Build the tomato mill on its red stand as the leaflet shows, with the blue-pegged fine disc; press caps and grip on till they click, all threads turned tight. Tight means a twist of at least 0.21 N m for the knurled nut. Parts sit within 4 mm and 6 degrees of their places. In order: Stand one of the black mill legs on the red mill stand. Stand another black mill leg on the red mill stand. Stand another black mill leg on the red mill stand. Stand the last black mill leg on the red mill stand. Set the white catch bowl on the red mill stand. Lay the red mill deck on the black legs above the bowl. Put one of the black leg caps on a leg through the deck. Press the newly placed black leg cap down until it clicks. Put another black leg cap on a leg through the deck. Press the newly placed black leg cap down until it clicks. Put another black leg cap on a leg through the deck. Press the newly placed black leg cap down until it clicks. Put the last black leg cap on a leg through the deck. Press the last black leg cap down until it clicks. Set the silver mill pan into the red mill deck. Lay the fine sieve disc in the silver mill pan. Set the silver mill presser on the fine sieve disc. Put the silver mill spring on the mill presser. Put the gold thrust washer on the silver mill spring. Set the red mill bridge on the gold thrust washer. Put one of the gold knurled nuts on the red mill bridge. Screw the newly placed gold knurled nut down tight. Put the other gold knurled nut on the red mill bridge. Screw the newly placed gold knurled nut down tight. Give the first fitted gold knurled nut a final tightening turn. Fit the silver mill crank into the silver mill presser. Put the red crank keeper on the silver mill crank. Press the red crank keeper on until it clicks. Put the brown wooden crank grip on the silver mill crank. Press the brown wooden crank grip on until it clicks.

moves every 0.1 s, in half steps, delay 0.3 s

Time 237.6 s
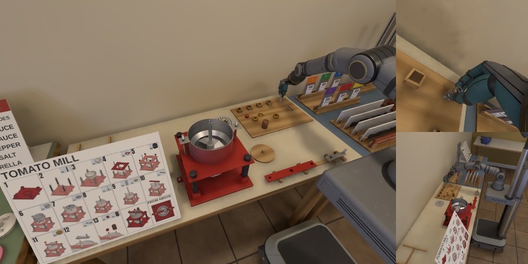C543 R609644471500600499495501600013t513526606i517551605m504551605e621563375

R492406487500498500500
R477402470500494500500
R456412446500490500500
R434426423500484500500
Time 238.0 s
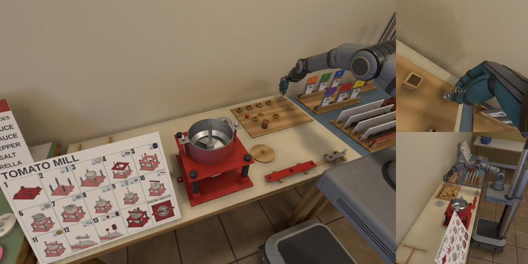C543 R608637471500600499495501600013t513525606i517551605m504551605e620556373

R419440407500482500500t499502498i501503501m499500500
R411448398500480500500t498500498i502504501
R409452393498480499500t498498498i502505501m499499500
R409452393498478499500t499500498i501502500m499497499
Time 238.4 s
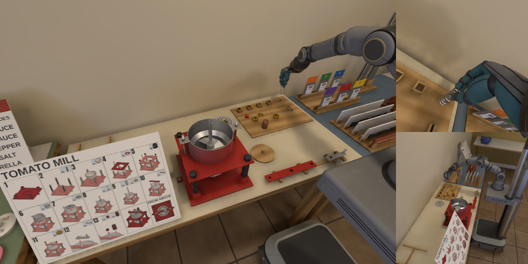C543 R601623463499600500489500599010t513527606i517549605m504551605e617541366

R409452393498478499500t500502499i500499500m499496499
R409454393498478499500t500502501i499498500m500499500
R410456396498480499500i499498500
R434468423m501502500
